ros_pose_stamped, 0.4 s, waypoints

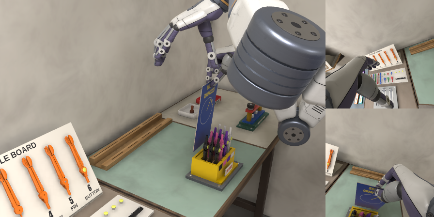R 477 -259 296, 31 22 -93, 85 -51 16, 0, tips 15 39 124, 17 51 125, 6 45 65, -10 42 58, -22 41 52. L 523 20 432, 0 0 -100, -100 0 0, 96, tips 15 12 123, 21 -106 124, 4 -106 125, -13 -107 122, -28 -104 102. Base. Camera 444 787 643, 15 -91 -39, -98 -18 4
right_pose: {position: {x: 0.4770, y: -0.2587, z: 0.2964}, orientation: {x: -0.848, y: -0.494, z: -0.190, w: 0.018}}
right_gripper: {position: 0.0000}
right_thumb: {thumb_x: 0.0149, thumb_y: 0.0389, thumb_z: 0.1241}
right_index: {index_x: 0.0166, index_y: 0.0512, index_z: 0.1255}
right_middle: {middle_x: 0.0061, middle_y: 0.0448, middle_z: 0.0647}
right_ring: {ring_x: -0.0104, ring_y: 0.0416, ring_z: 0.0579}
right_little: {little_x: -0.0216, little_y: 0.0409, little_z: 0.0523}
left_pose: {position: {x: 0.5231, y: 0.0201, z: 0.4322}, orientation: {x: 0.708, y: -0.707, z: 0.000, w: 0.001}}
left_gripper: {position: 0.0960}
left_thumb: {thumb_x: 0.0150, thumb_y: 0.0120, thumb_z: 0.1231}
left_index: {index_x: 0.0211, index_y: -0.1056, index_z: 0.1242}
left_middle: {middle_x: 0.0040, middle_y: -0.1062, middle_z: 0.1253}
left_ring: {ring_x: -0.0126, ring_y: -0.1069, ring_z: 0.1215}
left_little: {little_x: -0.0282, little_y: -0.1043, little_z: 0.1022}
base: {forward: 0.0000, left: 0.0000, turn_left: 0.000}

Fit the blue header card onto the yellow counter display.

right_pose: {position: {x: 0.4727, y: -0.2583, z: 0.2944}, orientation: {x: -0.850, y: -0.491, z: -0.190, w: 0.017}}
right_thumb: {thumb_x: 0.0154, thumb_y: 0.0461, thumb_z: 0.1223}
right_index: {index_x: 0.0175, index_y: 0.0434, index_z: 0.1227}
right_ring: {ring_x: -0.0106, ring_y: 0.0418, ring_z: 0.0578}
right_little: {little_x: -0.0213, little_y: 0.0409, little_z: 0.0521}
left_pose: {position: {x: 0.5230, y: 0.0197, z: 0.4323}, orientation: {x: 0.708, y: -0.707, z: 0.000, w: 0.001}}
base: {forward: 0.0001, left: 0.0002, turn_left: 0.000}
